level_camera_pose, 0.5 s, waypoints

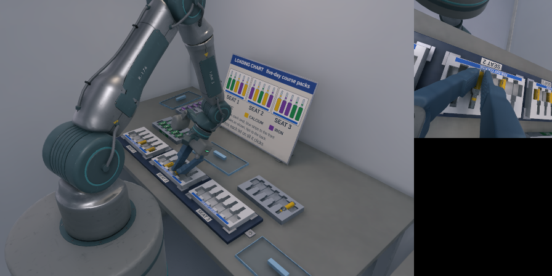R -105 672 912, -53 84 -13, -58 -24 78, 10. Base. Camera 718, 0 52 86, 100 1 0
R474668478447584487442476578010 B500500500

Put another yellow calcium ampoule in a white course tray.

R474670478448584487442476578025
